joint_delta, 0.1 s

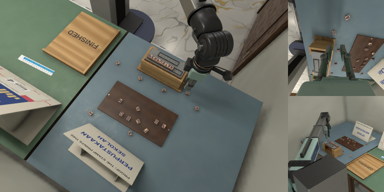R joints 46 89 195 180 0 -89 122, 634 -597 113, 0 0 -100, 22 -98 0, 26. Torso joints 644. Camera 603 -979 743, -13 36 -92, 86 50 7

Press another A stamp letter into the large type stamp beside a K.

R486480529529505520419500
